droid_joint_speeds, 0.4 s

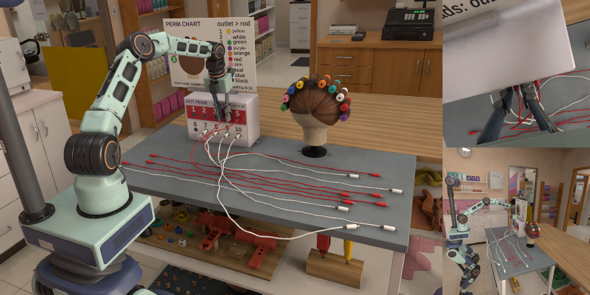R joints -14 53 -34 61 31 64 -17, 711 -24 142, 17 1 -99, 0 -100 -1, 22. Torso joints 318. Base. Camera -585 -711 702, 79 43 -43, 45 -89 -8

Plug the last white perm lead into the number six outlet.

[-0.21, -0.44, 0.01, 0.48, -0.12, -0.04, -0.42, 0.84, -0.001, 0.000, 0.000, 0.000]
